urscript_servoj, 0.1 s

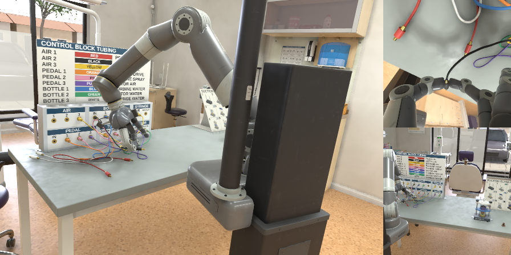R joints -44 32 -5 97 -36 87 46, 454 259 920, -14 -40 -91, 90 -44 5, 5, tips 0 -16 157, 30 121 160, 0 12 161, -30 119 161. Torso joints 692. Base. Camera -573 540 1283, 87 -44 -24, -43 -90 10
servoj([-0.7688, 0.5515, -0.0814, 1.6954, -0.6262, 1.5169, 0.8037])
rq_move(247)
set_thumb([0.000, -0.016, 0.157])
set_index([0.030, 0.121, 0.160])
set_middle([0.000, 0.012, 0.161])
set_ring([-0.030, 0.119, 0.161])
set_torso([0.692])
set_base([0.000, 0.000, 0.0000])

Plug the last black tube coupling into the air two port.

servoj([-0.7893, 0.5108, -0.0292, 1.7221, -0.7373, 1.4533, 0.5663])
rq_move(255)
set_thumb([0.000, -0.001, 0.148])
set_middle([0.000, -0.012, 0.143])
set_ring([-0.030, 0.119, 0.162])
set_base([0.000, 0.000, 0.0001])
